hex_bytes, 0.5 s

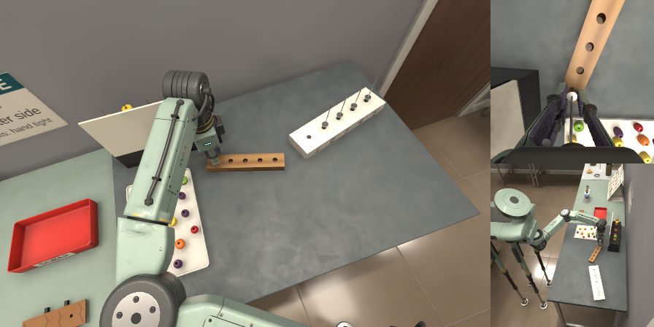R -142 570 339, -1 100 0, 32 0 -95, 16. Base. Camera 1486, -8 88 48, 100 10 0

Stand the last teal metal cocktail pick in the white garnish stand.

8B080F6BD8018027E2E5F800800800
